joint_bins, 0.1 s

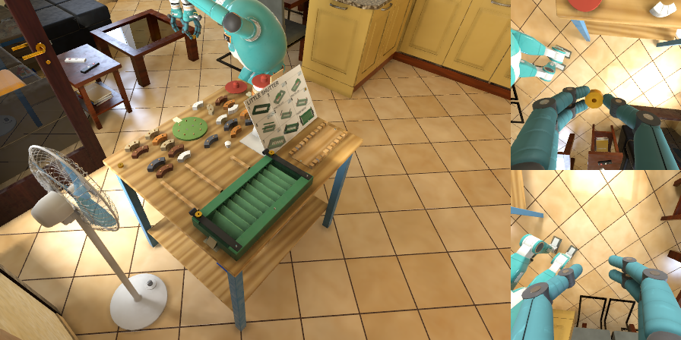R joints 150 84 -104 122 114 -82 116, 431 -211 126, 1 0 -100, 61 -79 0, 37, tips 0 -28 146, 12 26 147, -12 27 146. L joints 154 81 -87 105 -55 106 88, 429 218 273, -1 0 -100, 88 47 -1, 17, tips 0 17 145, 12 -17 146, -12 -18 146. Torso joints 339. Base. Camera 791 2023 1122, -25 -62 -74, -92 38 0

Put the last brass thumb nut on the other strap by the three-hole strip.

128 128 128 128 128 128 128 76 128 128 128 128 128 128 128 128 128 128 128 128 128 128 128 128 5 128 128 128 128 128 128 128 128 128 128 143 117 137
